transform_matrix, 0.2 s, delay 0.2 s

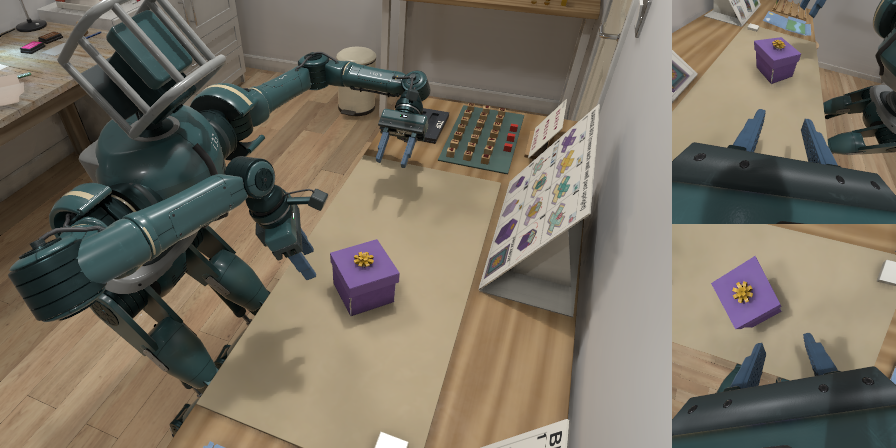R 403 -95 186, 32 18 -93, 48 -88 0, 54. L 430 316 153, -1 -86 -51, -100 0 1, 51. Base. Camera 724 -663 837, -31 69 -66, 92 39 -3
right matrix: 0.815 0.483 0.321 0.403 0.448 -0.876 0.180 -0.095 0.368 -0.003 -0.930 0.186; gripper: 0.054
left matrix: 0.003 -1.000 -0.005 0.430 -0.507 0.003 -0.862 0.316 0.862 0.005 -0.507 0.153; gripper: 0.051
base: 0.000 0.000 0.000

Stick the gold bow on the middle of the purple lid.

done
